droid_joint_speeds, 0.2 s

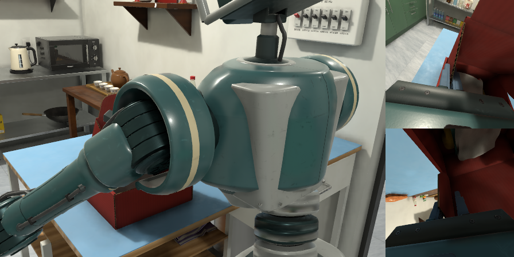R joints 86 34 -104 134 -159 97 109, 449 -106 189, 84 -5 -54, 9 100 4, 26. L joints 43 36 -71 137 -11 -98 78, 445 118 183, 90 4 -42, 7 -100 4, 3. Torso joints 405. Base. Camera -368 501 570, 72 -61 -33, -64 -77 3

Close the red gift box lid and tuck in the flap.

[0.19, -0.01, 0.06, 0.18, 0.36, 0.09, 0.02, 0.76, 0.02, 0.00, 0.02, 0.02, 0.04, -0.02, -0.02, 0.96, -0.013, 0.000, 0.000, 0.00]
